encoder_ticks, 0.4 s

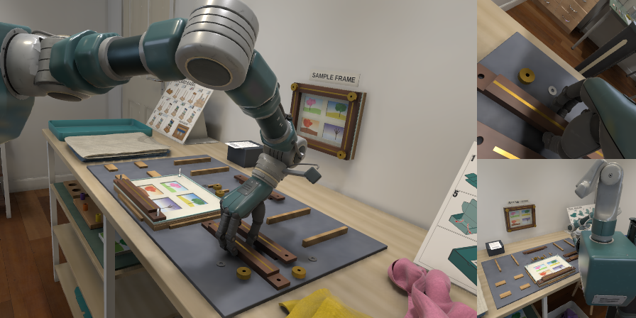R joints 69 129 -107 102 112 -89 -161, 16 -522 825, 1 0 -100, -57 82 0, 25, tips 16 29 124, 23 69 125, 6 68 125, -10 40 63, -21 39 56. Torso joints 640. Base. Camera -624 -460 1188, 96 -6 -27, -3 -99 10
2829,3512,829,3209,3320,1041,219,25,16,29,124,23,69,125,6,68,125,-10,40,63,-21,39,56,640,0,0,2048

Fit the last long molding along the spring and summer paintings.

2804,3547,905,3236,3340,986,230,10,17,47,118,22,59,123,6,58,121,-10,40,58,-21,39,53,640,0,0,2048
